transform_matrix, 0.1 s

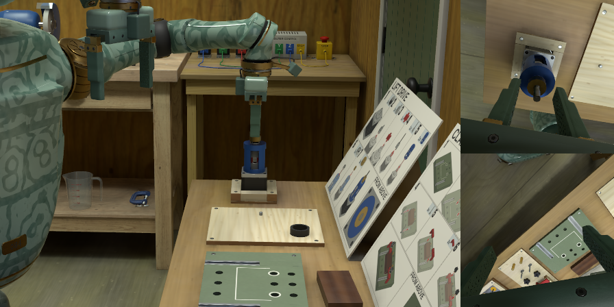R 411 17 338, 0 0 -100, 0 100 0, 110. L 367 522 158, 0 -1 -100, 47 -88 1, 42. Base. Camera 1180 -915 565, -50 82 -27, 85 52 1
right matrix: -1.000 0.001 -0.002 0.411 0.001 1.000 0.000 0.017 0.002 0.000 -1.000 0.338; gripper: 0.110
left matrix: 0.881 0.473 -0.003 0.367 0.473 -0.881 -0.011 0.522 -0.007 0.008 -1.000 0.158; gripper: 0.042
base: 0.000 0.000 0.000

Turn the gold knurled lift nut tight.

left matrix: 0.882 0.472 -0.004 0.368 0.472 -0.882 -0.011 0.521 -0.009 0.008 -1.000 0.196
